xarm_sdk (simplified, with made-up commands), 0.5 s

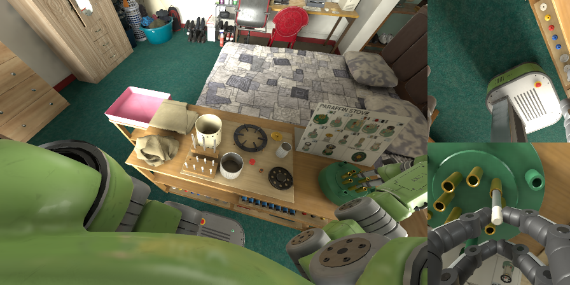R 452 -558 182, 12 7 -99, -50 87 0, 4, tips 18 -11 146, 18 9 146, -18 3 146, -18 -8 146. L 83 527 59, 0 0 -100, 87 -50 0, 126, tips 18 74 147, 18 -74 147, -18 -74 147, -18 74 147. Base. Camera 98 17 784, 51 14 -85, 26 -97 0
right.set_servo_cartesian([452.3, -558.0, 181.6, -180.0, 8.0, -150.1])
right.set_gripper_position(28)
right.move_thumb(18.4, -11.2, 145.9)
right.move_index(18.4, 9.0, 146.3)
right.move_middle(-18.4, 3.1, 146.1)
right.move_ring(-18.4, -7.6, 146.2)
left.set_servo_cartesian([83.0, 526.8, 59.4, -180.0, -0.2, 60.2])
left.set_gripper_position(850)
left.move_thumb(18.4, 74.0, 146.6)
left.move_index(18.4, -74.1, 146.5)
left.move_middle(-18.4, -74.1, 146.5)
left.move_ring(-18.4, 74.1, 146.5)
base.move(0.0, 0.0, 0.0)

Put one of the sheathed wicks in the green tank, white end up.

right.set_servo_cartesian([452.3, -558.3, 156.3, -179.9, 8.0, -150.0])
right.set_gripper_position(0)
right.move_thumb(18.4, -1.2, 141.5)
right.move_index(18.4, -6.3, 138.8)
right.move_middle(-18.4, -12.0, 138.6)
right.move_ring(-18.4, 8.7, 138.7)
left.set_servo_cartesian([83.1, 526.6, 59.5, -180.0, -0.2, 60.2])
base.move(0.1, 0.1, 0.0)
